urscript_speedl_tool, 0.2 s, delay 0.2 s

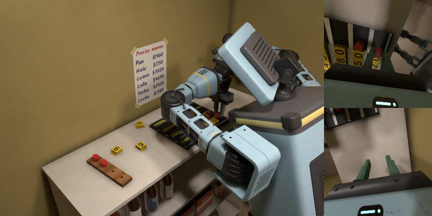R 309 653 1399, -25 94 -23, -69 0 73, 44. L 265 710 1118, 1 100 -1, 68 -1 -73, 23. Base. Camera 766, -1 52 85, 100 1 0

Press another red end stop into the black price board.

speedl(in_tool([0.000, 0.000, 0.000, 0.00, 0.00, 0.00]), a=5) # right
rq_move(154) # right
speedl(in_tool([-0.003, -0.003, 0.006, 0.00, 0.00, 0.00]), a=5) # left
rq_move(222) # left
set_base([0.000, 0.000, 0.00])
